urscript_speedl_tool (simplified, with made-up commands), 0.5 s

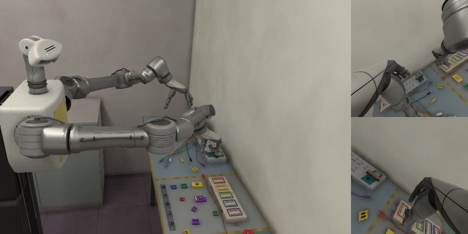R 204 736 1174, 0 100 0, 98 0 19, 9, tips 17 33 123, 18 69 123, 7 47 80, -11 44 71. L 44 567 1329, 0 100 0, -98 0 -18, 104, tips 9 10 133, 25 -112 135, 7 -113 135, -11 -113 131. Base. Camera 901, 2 42 91, 100 -5 0

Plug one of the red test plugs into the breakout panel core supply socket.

right: speedl(in_tool([0.007, -0.001, 0.076, 0.00, 0.00, 0.00]), a=5)
right: rq_move(232)
right: set_thumb([0.000, 0.000, 0.000])
right: set_index([0.000, 0.000, 0.000])
right: set_middle([0.000, 0.000, 0.000])
right: set_ring([0.000, 0.000, 0.000])
left: speedl(in_tool([0.000, 0.000, 0.000, 0.00, 0.00, 0.00]), a=5)
left: rq_move(0)
left: set_thumb([0.000, 0.000, 0.000])
left: set_index([0.000, 0.000, 0.000])
left: set_middle([0.000, 0.000, 0.000])
left: set_ring([0.000, 0.000, 0.000])
set_base([0.000, 0.000, 0.000])
